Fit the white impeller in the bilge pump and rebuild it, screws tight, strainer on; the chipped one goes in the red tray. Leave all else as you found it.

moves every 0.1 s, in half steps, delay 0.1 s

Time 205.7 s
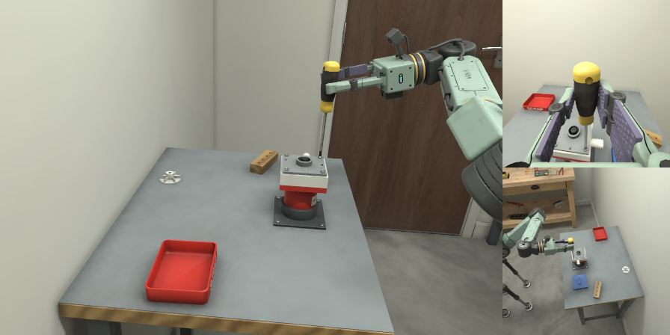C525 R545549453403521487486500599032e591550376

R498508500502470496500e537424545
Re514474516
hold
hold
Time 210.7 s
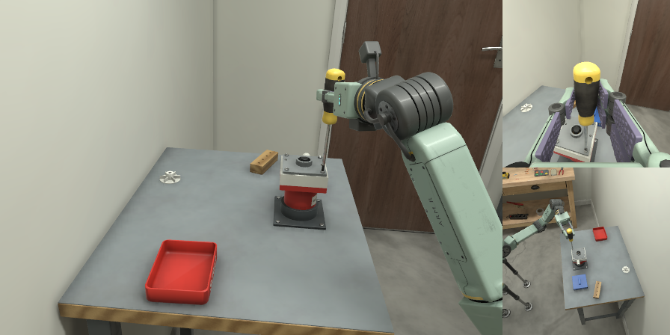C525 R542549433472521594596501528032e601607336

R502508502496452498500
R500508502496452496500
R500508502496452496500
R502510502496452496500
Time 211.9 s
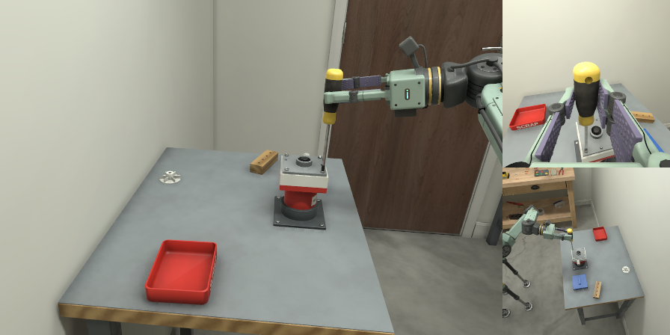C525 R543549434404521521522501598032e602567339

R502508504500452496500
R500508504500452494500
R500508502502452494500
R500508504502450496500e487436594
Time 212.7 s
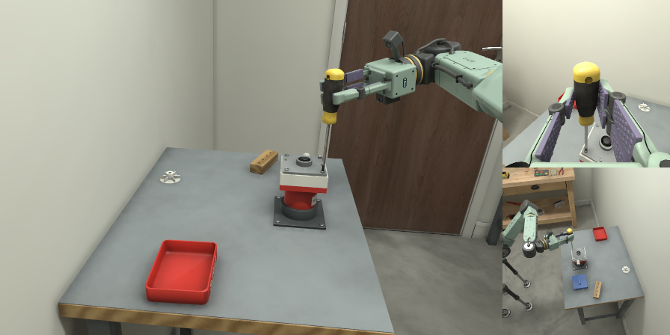C525 R543549435410520462462501592032e600540368

hold
R500490502502506496500
R500476500502514496500
R498470500502524496500
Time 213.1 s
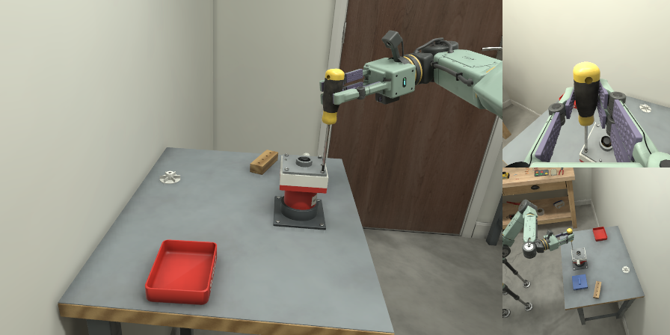C525 R543548435409521463462501593032e601540368

R494480498500532498500e507528442
R488490498500544500500e493570422
R482496496500556502500e495598404
R478498494500564502500e512610394
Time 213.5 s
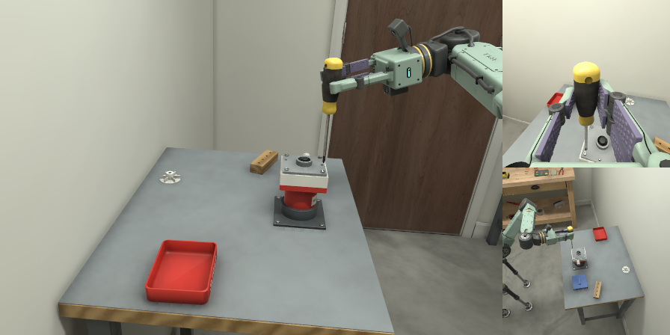C525 R541544435403523491491500600032e601552350

R480496496500570500500e527610396
R480496498500572500500e535606408
R478498498500572502500e529604432
R478500498500572500500e517600456
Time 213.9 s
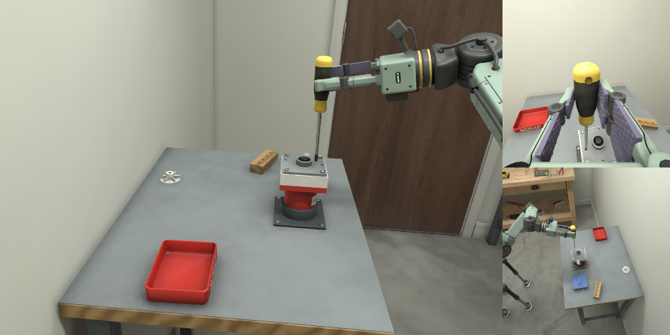C525 R537543434411523538540501592032e607574331

R476498496502572500500e498596484
R476498498502572500500
R474500498502574500500
R474500502502572500500
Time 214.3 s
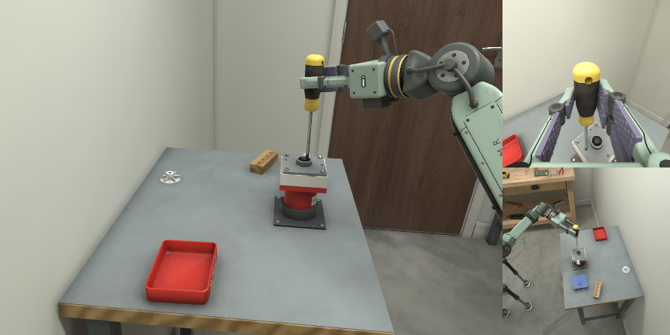C525 R533543433437523574576500565032e606588330

R474502502500570502500
R476502504500570502500
R478504504500568502500
R482502504500560502500
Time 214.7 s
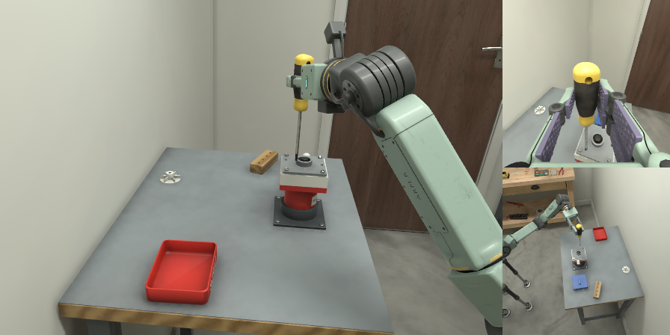C525 R526543433490522597599500511032e590592351

R484500504498552500500
R488500504498540500500
R492500504498528502500
R496500502498514502500
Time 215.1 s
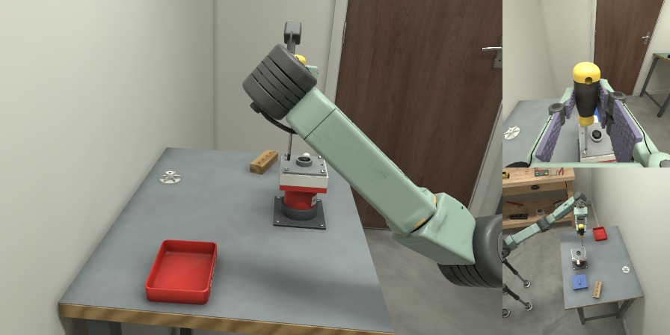C525 R523543433522521595597500478032e584581366

R500500502
hold
hold
hold
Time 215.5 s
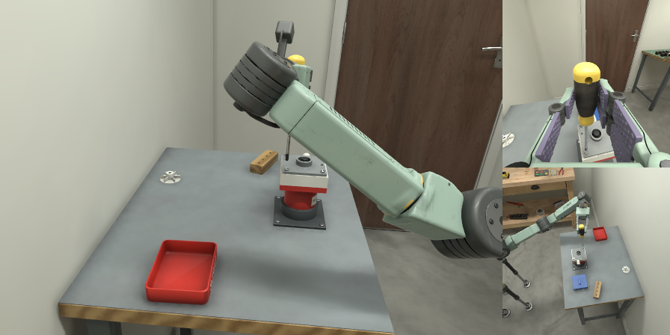C525 R523543434528522593596500472032e583576371

hold
hold
R502506502502496498500
R502514502504494498500
R502518500
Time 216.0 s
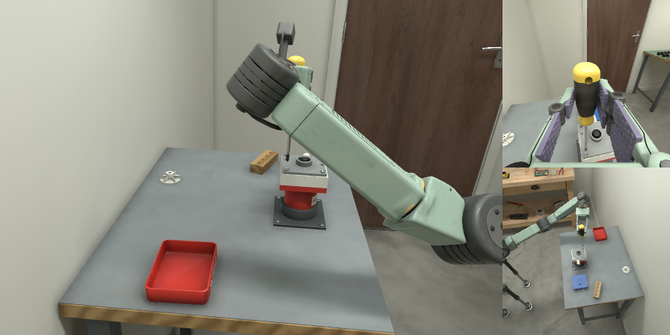C525 R523545434525521594597500474032e583581368

R502516500
R502514500
R500514500
R498512500
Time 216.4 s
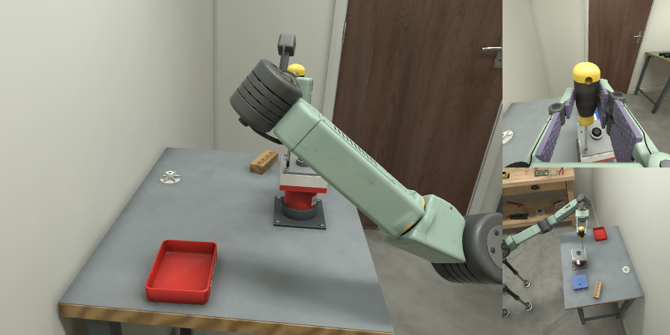C525 R523548434525521595597500474032e583584367

R500510500500498500500
R500508500500490498500
R500510500498480498500
R500510502498466498500
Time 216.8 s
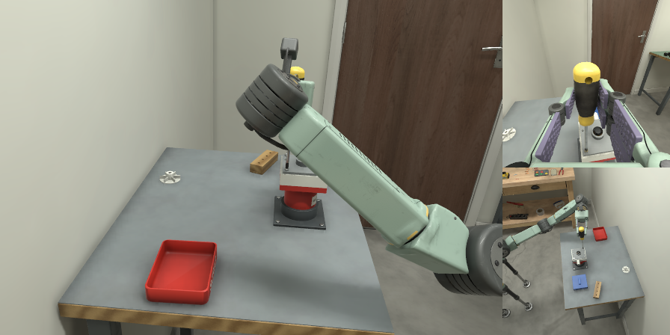C525 R523549434520520596598501479032e584587364

R500510502498456498500
R502510500498450498500e539554429
R502510500498450498500e539540437
R502510502496452498500e541522441
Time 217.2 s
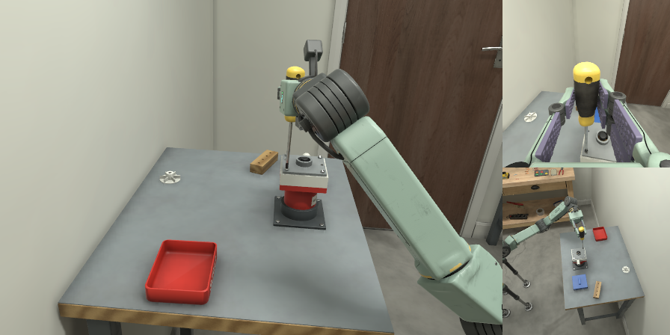C525 R524549434483519597599501517032e592600347

R502510502496452496500
R500510502496450496500
R502510502496450496500
R502510502496450496500
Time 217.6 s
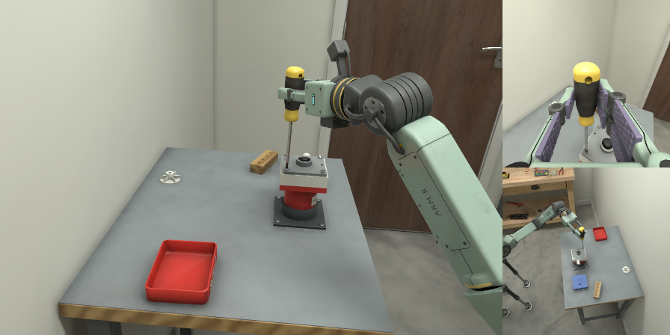C525 R524549434450519584586501551032e601599335

R502510502496452496500e529446464
R502510502496452494500e516442484
R502510502496450494500
R500510502498450494500
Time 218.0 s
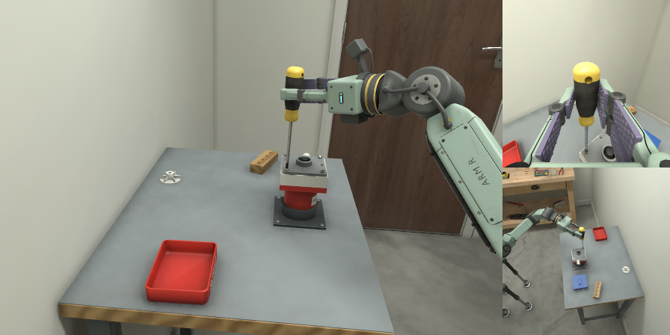C525 R525549435423519561563501578032e606588331

R500510502498448494500
R500510502498450494500
R500510502498448494500
R500510502500448494500
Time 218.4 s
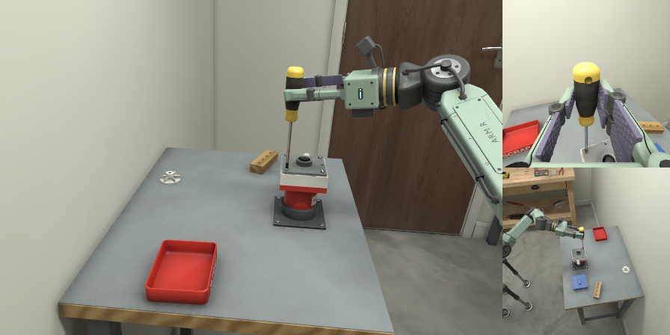C525 R525549435408519534535501594032e603579335

R500510504500448494500
R500510504500450494500
R500510504500450496500
R500510502500450496500
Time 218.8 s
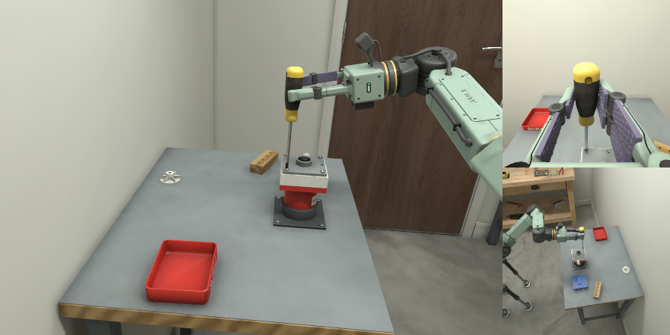C525 R525549436402519499499501600032e596564349

R498510502502448496500
R498510502502448494500
R498510502502452496500e485464594
R500508502502470496500e495474558
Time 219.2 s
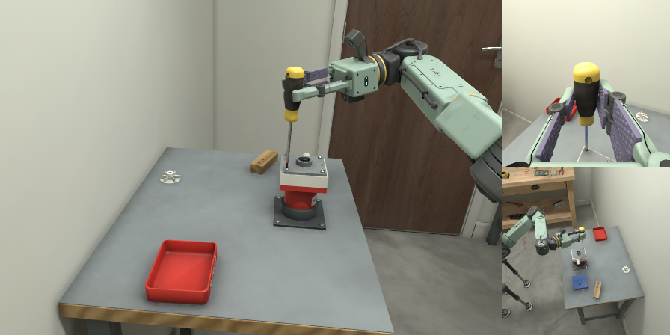C525 R525549437411519459459501591032e591552373

hold
R500508500502498496500
hold
R500506500
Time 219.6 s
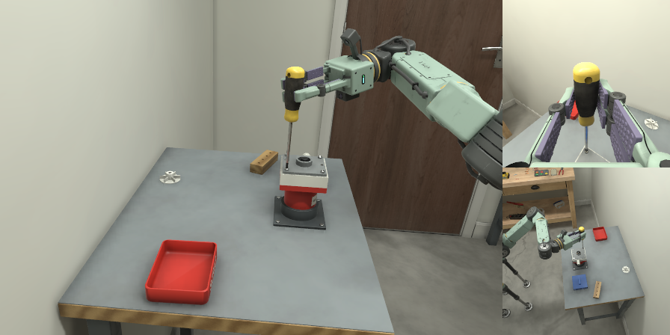C525 R525549437413519455454500589032e591550376

R500492500
R500476502500502496500
R502470504500514498500
R502478506500528500500
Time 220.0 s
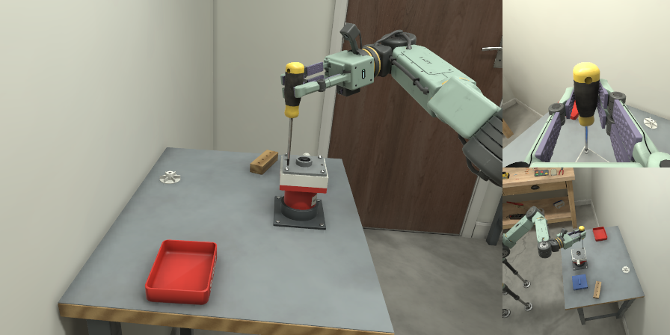C525 R525546437412521456456501590032e591549376

R500490506500546500500
R500496510500560500500
R502496512502570500500
R502498514502572500500
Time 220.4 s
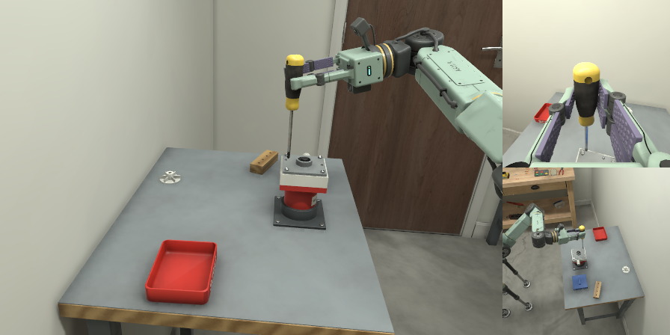C525 R525544439403521490490501600032e595553361

R500498514500576500500
R500498516500576500500
R500498516500576500500
R500498514502574500500
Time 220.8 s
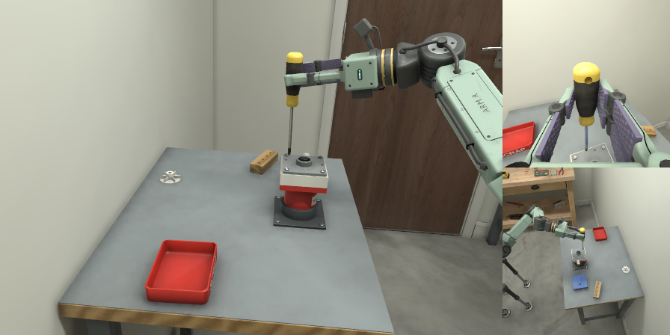C525 R526543443416523549550501587032e600575338

R498498514502574500500
R496498514502574500500e476572518
R494500516502576500500
R496502520502576500500
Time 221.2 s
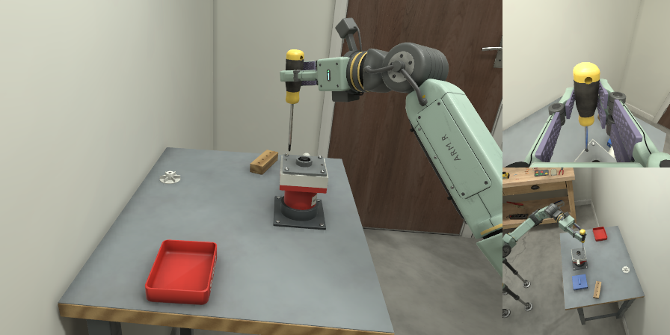C525 R525543445453522585588500548032e596589341

R498502522502574502500
R498502520502572502500
R496504518500566500500
R498502518500558500500
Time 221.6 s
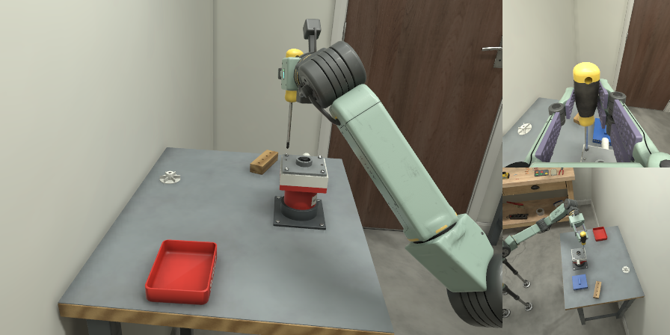C525 R524543449497521598600500503032e587592356

R502500514500542500500
R500502510500526500500
R500502506500514502500
R500500502
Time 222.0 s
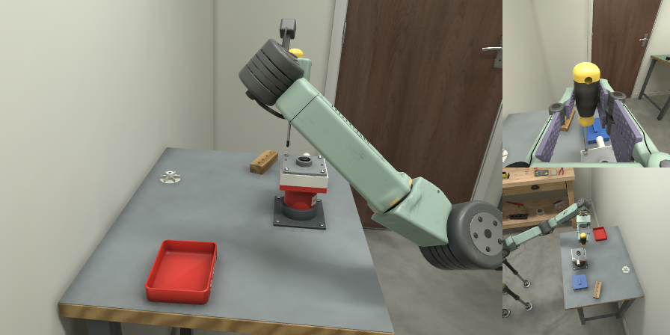C525 R524544451525520595597500474032e581582375

R500498500498500500500
hold
hold
hold
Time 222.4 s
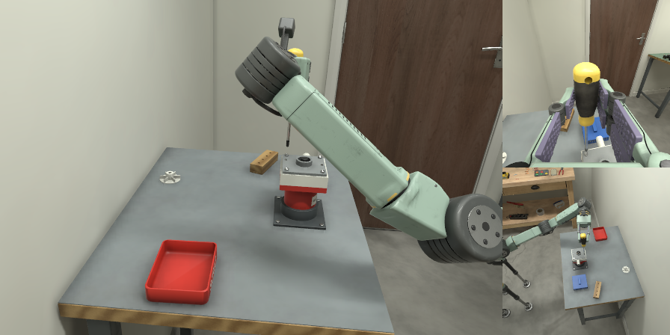C525 R524543451525521595597500474032e581581375

hold
R502508502502500500500
R502516502
R500518502502500500500
R500518500
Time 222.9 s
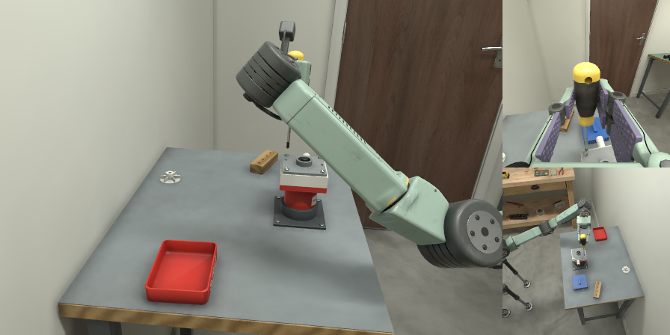C525 R524545452525520595597501474032e581584374

R500516500
R500514500
R500512500
R500512500500498500500
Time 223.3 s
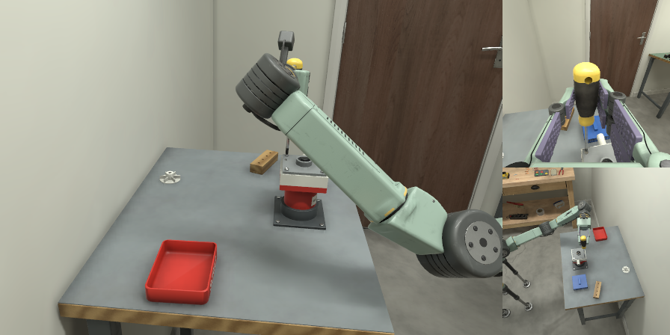C525 R524548452525520595597501474032e581587373

R500510500500490500500
R500512502498480498500
R500512502498466498500
R500512502498456498500
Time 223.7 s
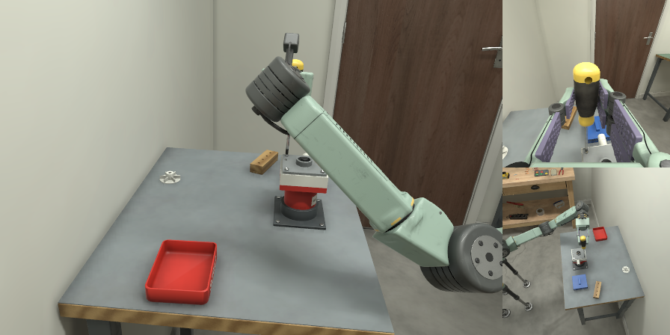C525 R525549452514519597599502485032e583593364

R500512502498452498500e533540428
R500512502496450498500e533522434
R500512502496450498500
R500512502496450498500
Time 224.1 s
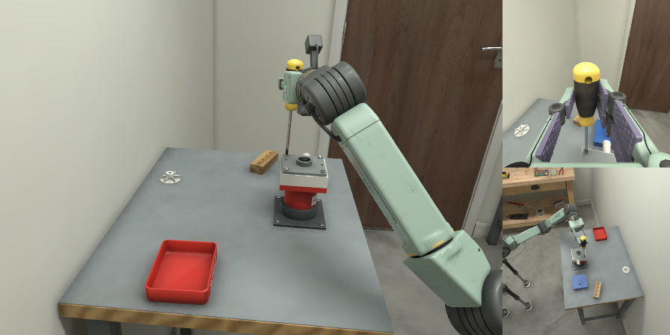C525 R525549452479518596598501521032e590599350

R500512502496450498500
R502512502496450496500
R502512502496450496500e529436462
R502512504494450496500e518434480
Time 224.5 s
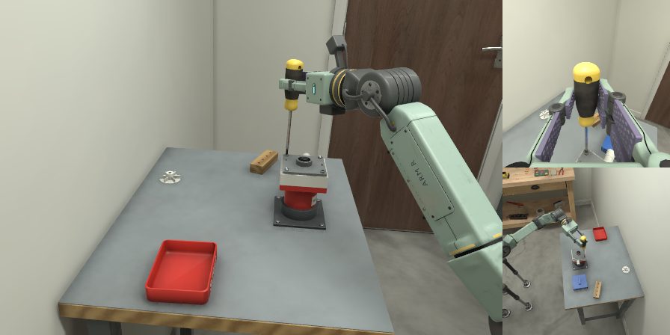C525 R526548452446517582584501555032e598590339

R500512504496450494500e504438502
R500512502496450494500
R500512502498450494500
R500512502498448494500
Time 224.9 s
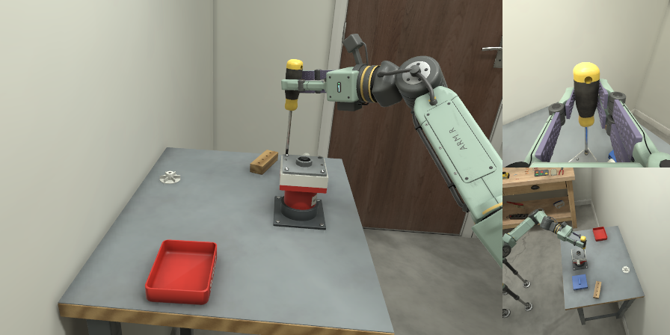C525 R527549453420518558559502581032e597579342

R498512504498448494500
R498512504498450494500
R498512502500450494500
R500512502500448494500
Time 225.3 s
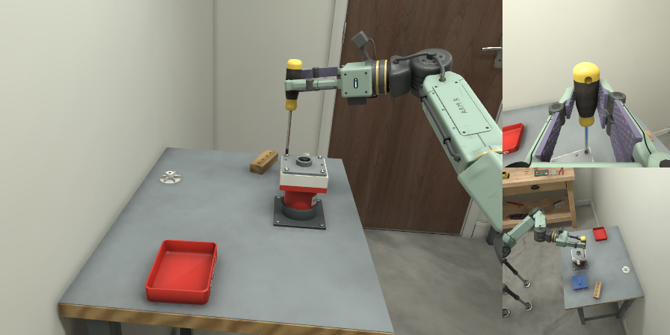C525 R527549453405518525526502597032e592566355

R500512502500448496500
R498512504500448496500
R498512504500448494500
R498512502502450494500
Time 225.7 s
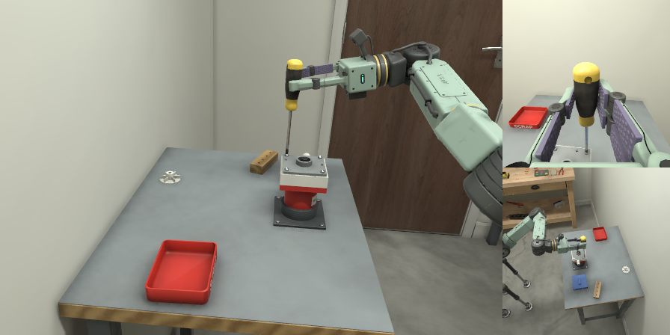C525 R527549454402518489489501599032e588555375

R498512502502450496500e497470600
R498512504500454496500e519446590
R498510502502470496500e523452558
Re512478522
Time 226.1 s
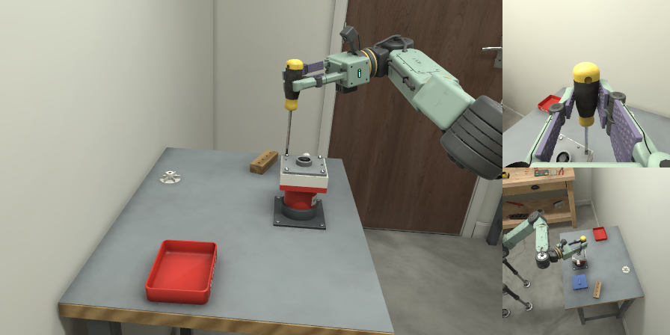C525 R527549455410518459459501591032e590548390

hold
hold
R500494502
R498478500502498494500
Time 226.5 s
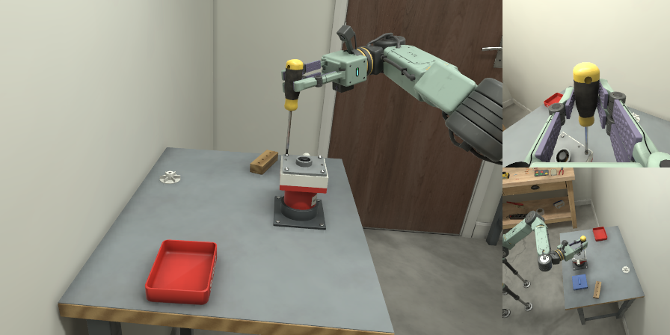C525 R527549454412518455454501589032e591545393

R496464492508496492500
R490464480516492490500
R479476464528486482500
R473486454538480477500e502498498
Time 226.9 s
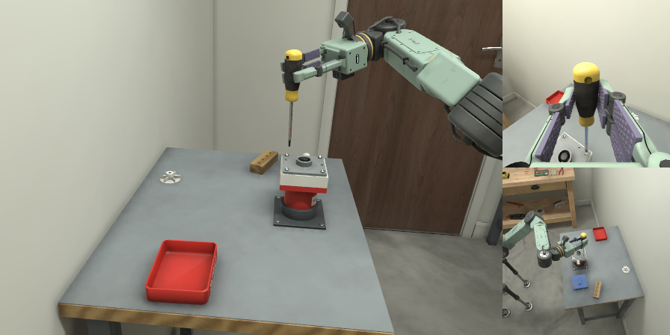C525 R525542452416528453451497587032e592544393

R477500448548474473500e506490496
R485516450552472471500e508488494
R491532454552470469500e506492492
R497542458552466469500e502496490
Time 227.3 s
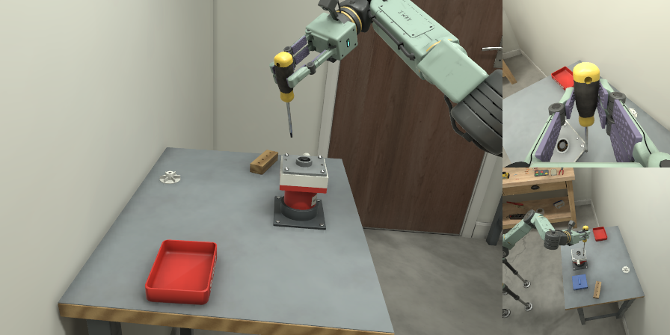C525 R521543442432557454435482574032e593542393

R502548466550464471500e500500486
R508554472550464471500e496508478
R510560478550462471500e490518472
R512562482550462471500e484528466
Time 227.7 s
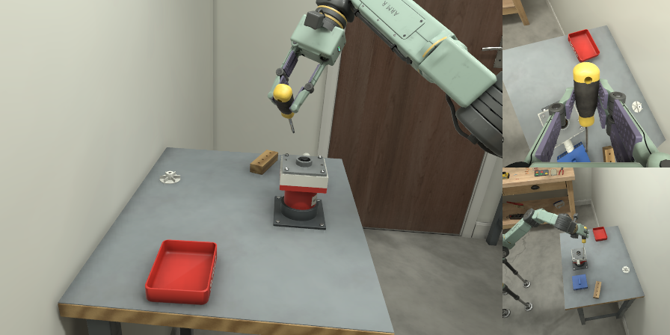C525 R521555434462588470412476542032e593543388

R514568486548462469500e481542458
R514568488546464471500
R512562492540466473500
R510556494534470474500
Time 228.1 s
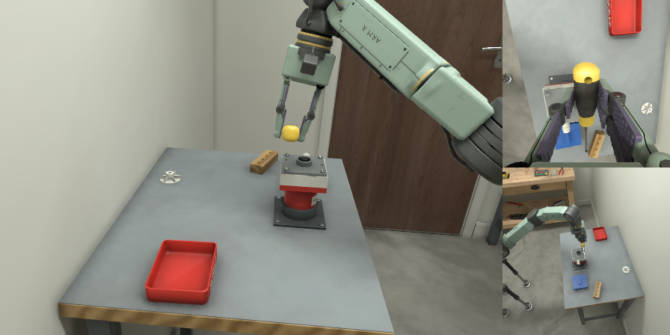C525 R524569431487599497401487508032e589554378

R508542498526478482500e493532464
R504526498516486488500e502510474
R504510498508494494500e504500486
Re502498494
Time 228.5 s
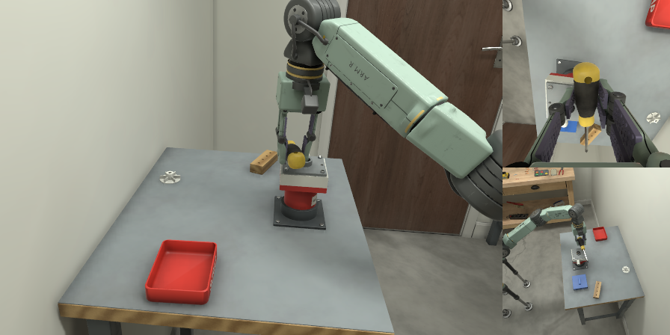C525 R525577431499599513400500492032e588558372

hold
R500500500500500500500
B501499500
B507495500
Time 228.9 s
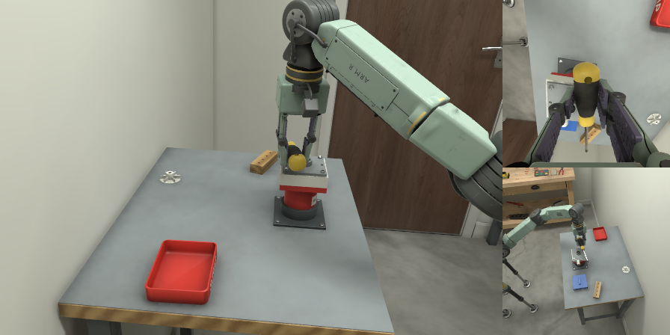C525 R526577431499599513400500492032e588558372

B518487500
B530478500
B539470500
B545466500
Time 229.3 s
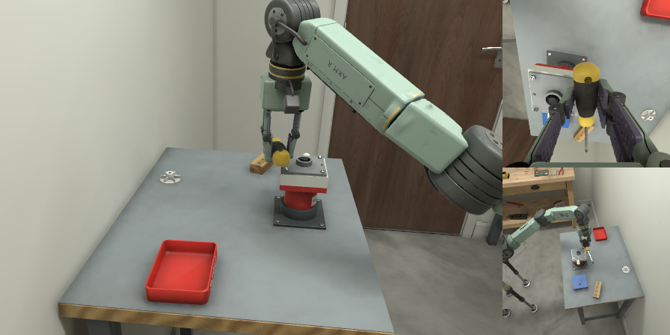C525 R514577438499599513400500492032e576558379

B548464500
B546467500
R500498500 B539472501
B528479501
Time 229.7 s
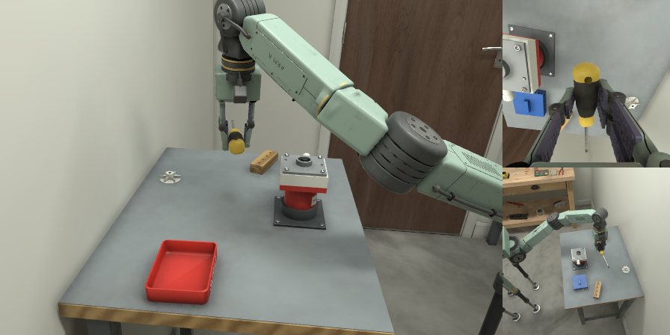C525 R493577451499599513400500492032e556558392

B516487500
hold
hold
hold
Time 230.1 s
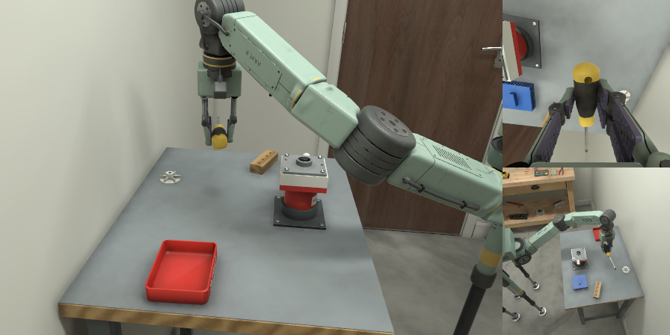C525 R488577454499599513400500492032e551558395

hold
hold
hold
R500516500
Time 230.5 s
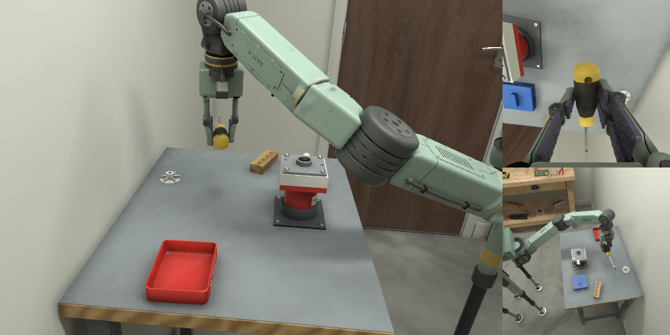C525 R489577453499599513400500492032e552558394

R500538500
R500562500
R500578500e501530466
R500590502e505526464
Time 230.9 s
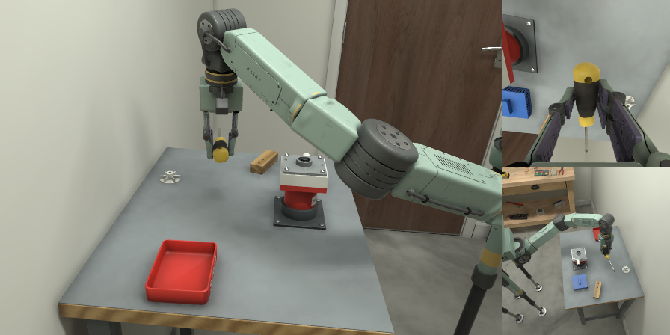C525 R489589454499599513400500492032e551563389

R502596502
R500584500502500500500
R500564500
R500546500
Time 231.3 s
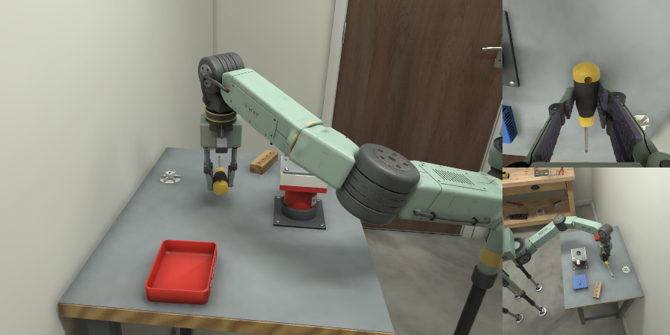C525 R489607454499599514400500492032e551570384

R500534500
R500520500
hold
hold
